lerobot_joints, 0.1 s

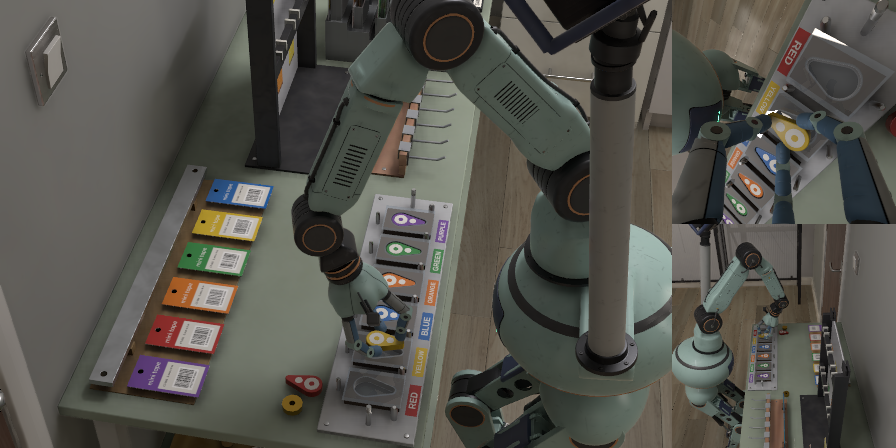R joints -26 25 124 10 46 18, 228 179 860, -42 0 -91, 91 1 -42, 35, tips 0 -25 145, 23 12 146, -23 12 146. Torso joints 255. Base. Camera 87 1254 2121, 15 -71 -68, -98 -20 0
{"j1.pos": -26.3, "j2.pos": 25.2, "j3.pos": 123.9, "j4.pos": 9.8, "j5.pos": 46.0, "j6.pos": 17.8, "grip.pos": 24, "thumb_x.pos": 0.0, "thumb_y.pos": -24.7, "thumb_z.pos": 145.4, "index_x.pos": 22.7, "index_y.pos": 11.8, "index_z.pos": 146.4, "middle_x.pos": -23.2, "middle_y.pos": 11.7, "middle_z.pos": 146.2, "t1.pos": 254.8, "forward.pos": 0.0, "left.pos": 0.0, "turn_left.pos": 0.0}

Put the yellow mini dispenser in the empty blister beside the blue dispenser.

{"j1.pos": -25.9, "j2.pos": 26.6, "j3.pos": 123.4, "j4.pos": 10.1, "j5.pos": 45.0, "j6.pos": 17.1, "grip.pos": 14, "thumb_x.pos": 0.0, "thumb_y.pos": -24.5, "thumb_z.pos": 145.5, "index_x.pos": 18.5, "index_y.pos": 10.9, "index_z.pos": 145.2, "middle_x.pos": -19.6, "middle_y.pos": 11.1, "middle_z.pos": 145.1, "t1.pos": 254.7, "forward.pos": 0.1, "left.pos": 0.0, "turn_left.pos": 0.0}
